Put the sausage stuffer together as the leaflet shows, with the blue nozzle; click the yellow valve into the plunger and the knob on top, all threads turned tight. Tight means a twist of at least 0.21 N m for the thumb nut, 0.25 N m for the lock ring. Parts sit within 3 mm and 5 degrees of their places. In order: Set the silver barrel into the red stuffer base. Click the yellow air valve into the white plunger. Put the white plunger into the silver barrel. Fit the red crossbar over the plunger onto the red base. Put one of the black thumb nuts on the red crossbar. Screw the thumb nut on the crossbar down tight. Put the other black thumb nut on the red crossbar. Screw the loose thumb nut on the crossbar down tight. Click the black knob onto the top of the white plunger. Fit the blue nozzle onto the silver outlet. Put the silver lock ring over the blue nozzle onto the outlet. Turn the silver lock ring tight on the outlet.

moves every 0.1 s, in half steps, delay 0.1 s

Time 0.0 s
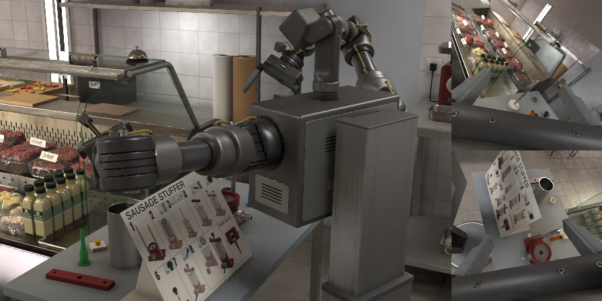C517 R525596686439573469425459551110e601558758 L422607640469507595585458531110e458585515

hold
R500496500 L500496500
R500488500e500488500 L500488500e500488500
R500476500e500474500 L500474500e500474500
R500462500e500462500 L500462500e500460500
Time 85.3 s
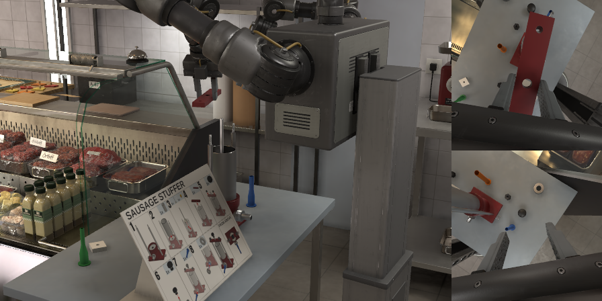C517 R515608799464593489470500595060e600544795 L490598703508594532597500475035e452516631

L580552561502526499500
L563548546502520499500
L545542533500514500500
L526532520503508500500
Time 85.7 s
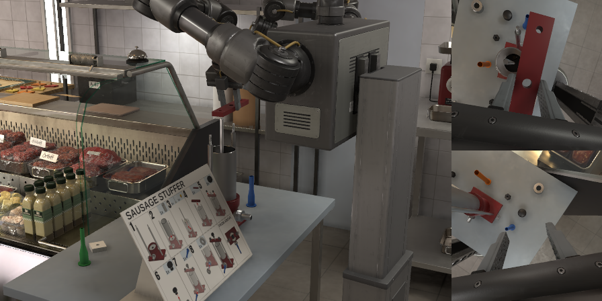C517 R515609799464593489470500595060e600544795 L506609716514594530591500458035e460523649

L512522508
L503510500500502500500
hold
L499498498500500500500
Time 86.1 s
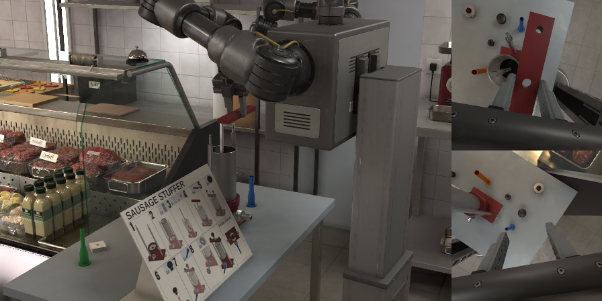C517 R515608799464593489470500595060e600544795 L510614718515594530589500455035e462527654

hold
hold
L494498502
L485500507
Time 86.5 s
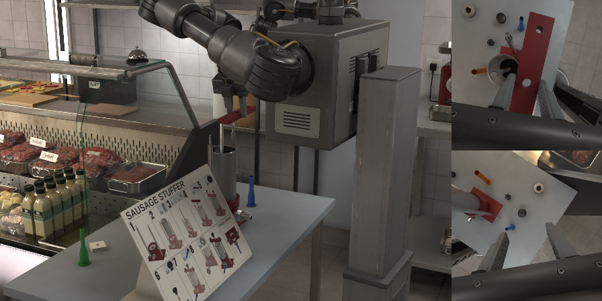C517 R515608799464593489470500595060e600544795 L510614718515594530589500455035e462527654

L472502513
L463502517
L458502521
L458502521
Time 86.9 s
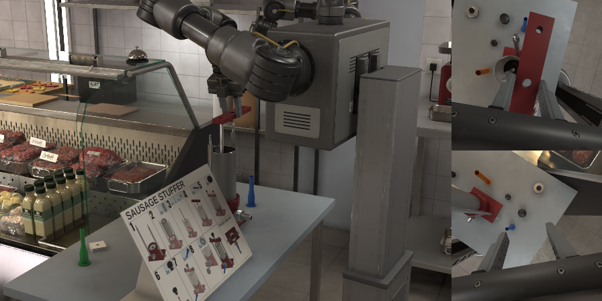C517 R515608799464593489470500595060e600544795 L505614721515594530589500455035e460528653

L464504516
L476504509
L490502503
L497502503
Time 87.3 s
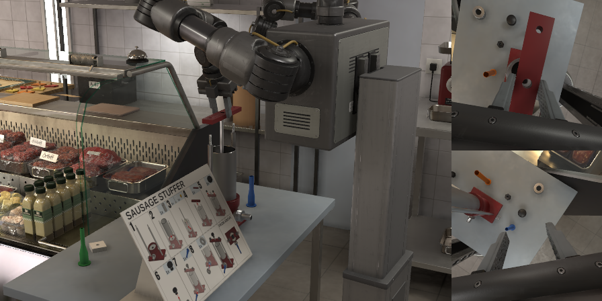C517 R515608799464593489470500595060e600544795 L498616724515594530589500455035e459530652

L500512500
L502522499
L502526499
L502526499
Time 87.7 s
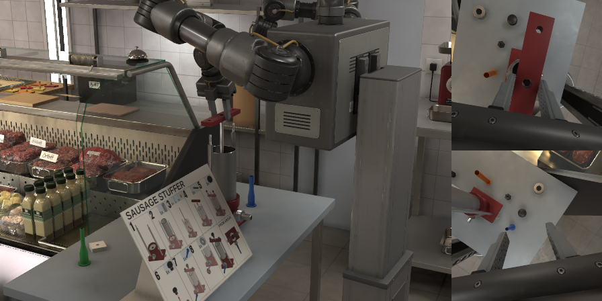C517 R515608799464593489470500595060e600544795 L498618725515594530589500455035e459532653

L502524499
L503520497
hold
hold
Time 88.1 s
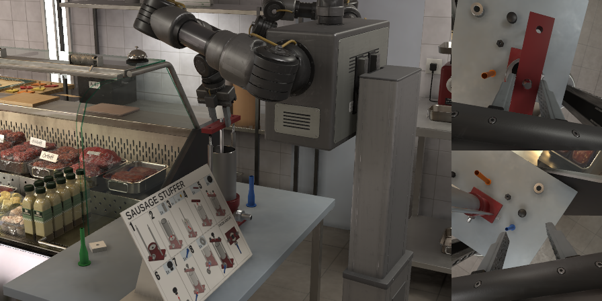C517 R515608799464593489470500595060e600544795 L498623725515594530589500455035e458535654

L499498498
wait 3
L500500500
L502504499
L502506499
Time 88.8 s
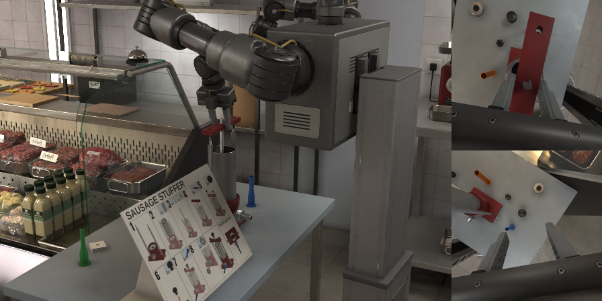C517 R515608799464593489470500595060e600544795 L498624725515594530589500455035e458536654

L500508497
L499508498
L499510498
L500510500
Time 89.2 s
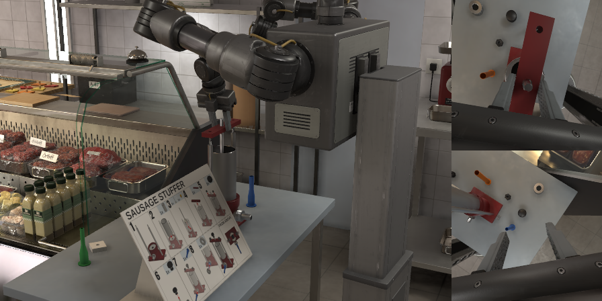C517 R515608799464593489470500595060e600544795 L498626725515594530589500455035e458537654

L502510499
L502510499
L500508500
L500508500
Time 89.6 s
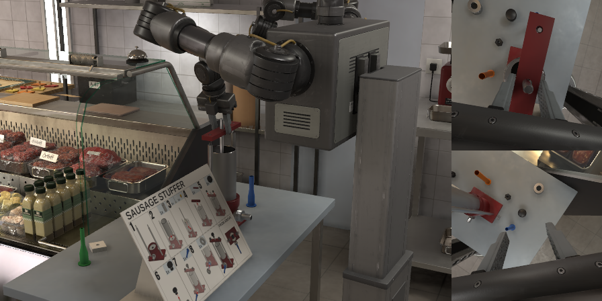C517 R515608799464593489470500595060e600544795 L498629725515594530589500455035e458539655

L499508498
L500510497
L499510498
L502510499
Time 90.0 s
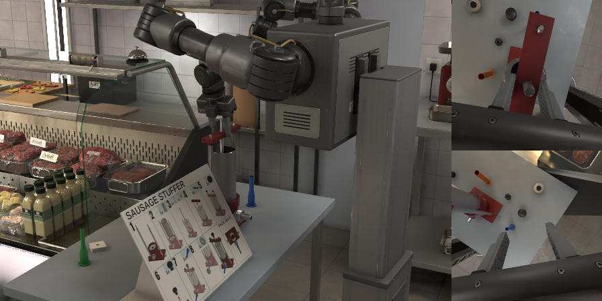C517 R515608799464593489470500595060e600544795 L498631725515594530589500455035e458540655

L502508499
L502508499
L499508498
L499508498
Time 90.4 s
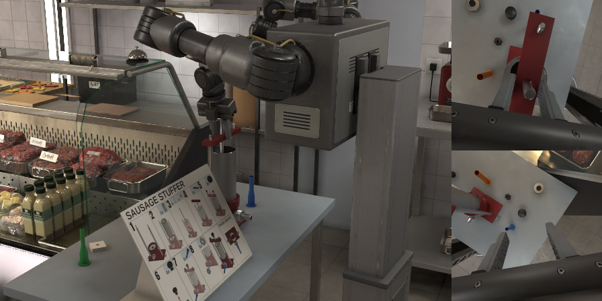C517 R515608799464593489470500595060e600544795 L498633725515594530589500455035e458542656

L499508498
hold
hold
L499498498
hold
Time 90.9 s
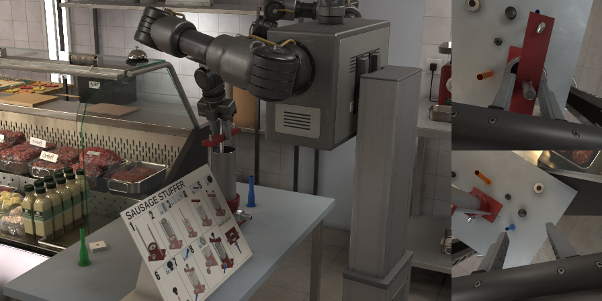C517 R515608799464593489470500595060e600544795 L498633725515594530589500455035e458542656

hold
hold
hold
hold
L500500500498500501512
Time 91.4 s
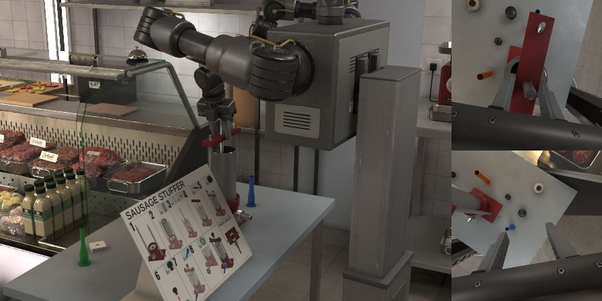C517 R515608799464593489470500595060e600544795 L498633724515594530589500455035e458542656

hold
hold
hold
hold
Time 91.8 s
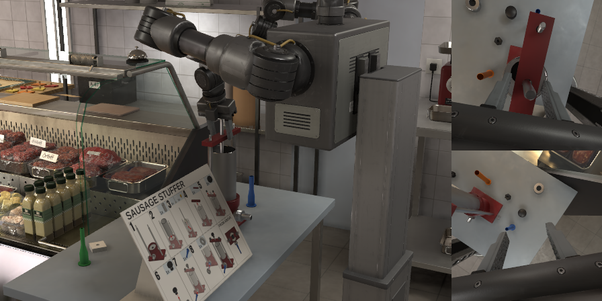C517 R515608799464593489470500595060e600544795 L498633725515594529589500455047e458542656

hold
L500496497
L502486499502500499500
L500468500
L496446501502498499500
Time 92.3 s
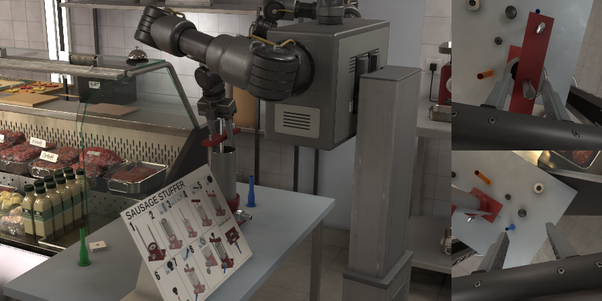C517 R515608799464593489470500595060e600544795 L498632724515594529589500455047e458541656

L489422499500496500510
L477402500497492500500
L463392502496488498500
L448390503494484499500
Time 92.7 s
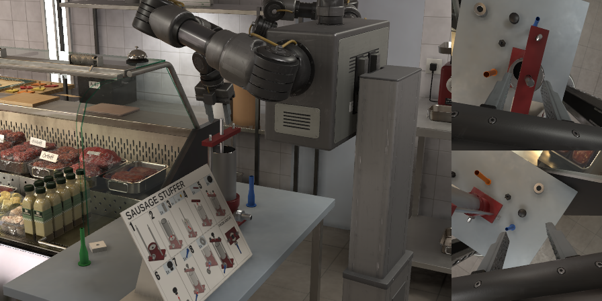C517 R515608799464593489470500595060e600544795 L496618725514594530590500457053e458532652

L436394498494480499500
L427404489492476499500
L421422476492476499500
L416440460492476499500
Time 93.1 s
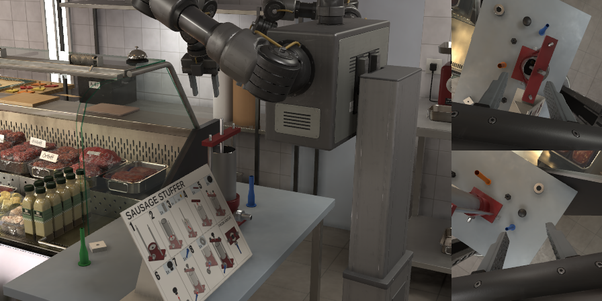C517 R515608799464593489470500595060e600544795 L486599725512595528594498467057e459520646

L413462440494476499500
L410480421494474499500e466480427
L410496408492474499500
L417508407492476499500
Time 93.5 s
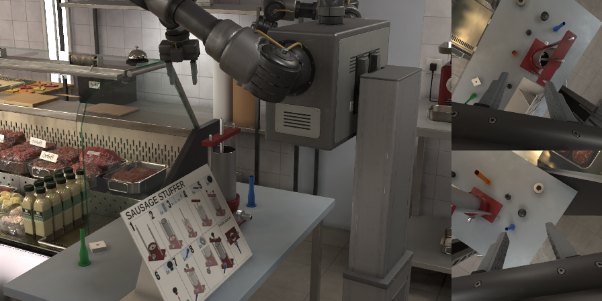C517 R515609799464593489470500595060e600544795 L467588714507597525599496486057e454514634

L428526417492474499500
L445546432492474499500
L464572446492476499500
L481596461492476499500
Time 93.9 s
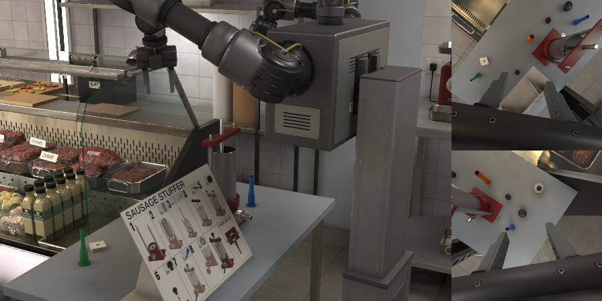C517 R515608799464593489470500595060e600544795 L453593697504598521600495504057e447516621

L495614471492476499500
L501624476492474499500
L508628478492474499500e479574519
L509630480494474499500e484578521
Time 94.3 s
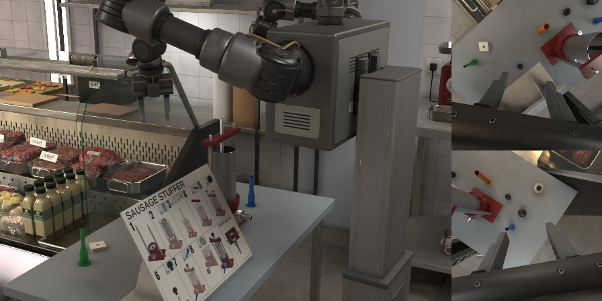C517 R515608799464593489470500595060e600544795 L450614690502599516598494521057e441528621

L511628481494476499500e488580523
L509630480493476501500
L508628481492476499500
L508630481493476498500
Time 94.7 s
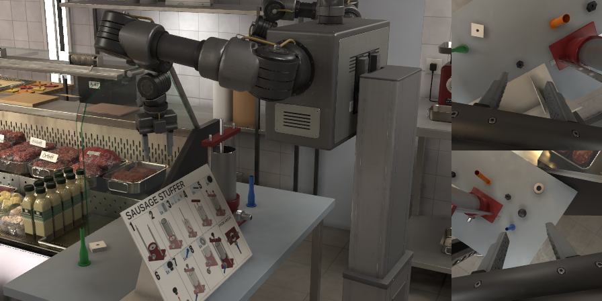C517 R515608799464593489470500595060e600544795 L452640686500599511592495538057e438544625

L508630481494474499500
L508628478493474501500
L508628478493476501500
L509622480494476499500e517590515
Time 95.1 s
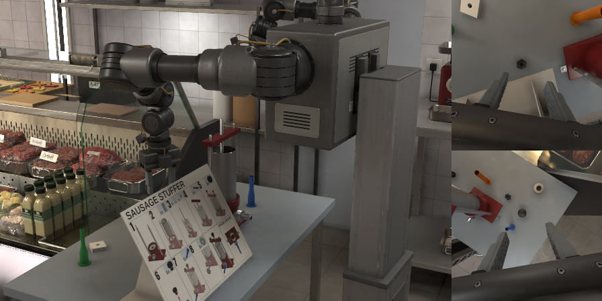C517 R515608799464593489470500595060e600544795 L454666682500600506584497554057e439564629

L509612482494478499500e520580515
L507592487494482499500
L504570489497486500500
L504546492498492501500
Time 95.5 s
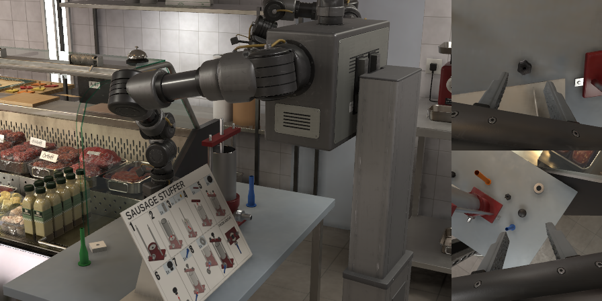C517 R515608799464593489470500595060e600544795 L455688679500600501576499566057e443580632

L502524496500496500500
L502508499500498500500
hold
hold
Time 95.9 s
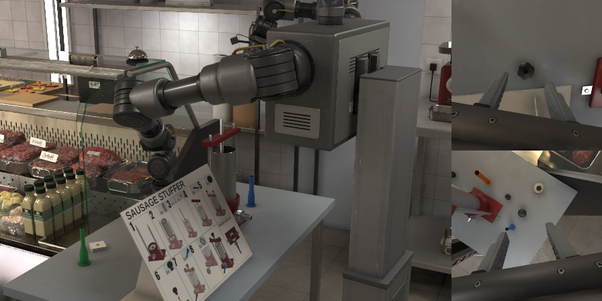C517 R515608799464593489470500595060e600544795 L456694678500600500573500569057e444585632

L500504500
L499510498
L499520498500502500500
L499528498
